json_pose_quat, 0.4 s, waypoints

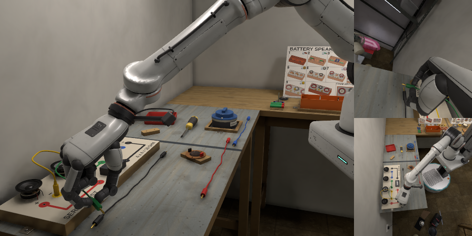R 805 238 851, 11 2 -99, 75 65 10, 0, tips 24 52 154, 26 79 156, 9 64 90, -14 60 80, -31 59 73. Base. Camera 641 865 1232, -4 -96 -29, -100 4 -2
{"arm": {"position": [0.805, 0.238, 0.851], "rotation": [0.047, 0.416, 0.907, 0.034], "gripper": 0.000, "thumb": [0.024, 0.052, 0.154], "index": [0.026, 0.079, 0.156], "middle": [0.009, 0.064, 0.090], "ring": [-0.014, 0.060, 0.080], "little": [-0.031, 0.059, 0.073]}, "base": [0.000, 0.000, 0.000]}

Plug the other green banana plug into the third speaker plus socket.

{"arm": {"position": [0.811, 0.199, 0.887], "rotation": [0.120, 0.351, 0.928, 0.041], "thumb": [0.025, 0.060, 0.150], "index": [0.028, 0.070, 0.153], "middle": [0.009, 0.064, 0.089], "ring": [-0.014, 0.061, 0.080]}}
